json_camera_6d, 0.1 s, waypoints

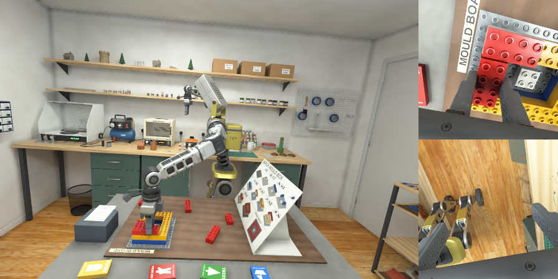R -197 -228 1665, -7 98 18, -1 -18 98, 110. L -226 338 730, -8 98 19, -6 -19 98, 30. Base. Camera 1379, 7 -98 -18
{"right": {"position": [-0.197, -0.228, 1.665], "rotation": [-0.997, -0.072, -0.021, -0.008, -0.183, 0.983], "gripper": 0.110}, "left": {"position": [-0.226, 0.338, 0.730], "rotation": [-0.995, -0.069, -0.072, -0.057, -0.192, 0.980], "gripper": 0.030}, "base": [0.000, 0.000, 0.000]}

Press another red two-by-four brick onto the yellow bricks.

{"right": {"position": [-0.198, -0.228, 1.662], "rotation": [-0.997, -0.070, -0.021, -0.008, -0.185, 0.983], "gripper": 0.110}, "left": {"position": [-0.228, 0.354, 0.733], "rotation": [-0.996, -0.058, -0.060, -0.048, -0.191, 0.980], "gripper": 0.000}, "base": [0.000, 0.000, 0.000]}
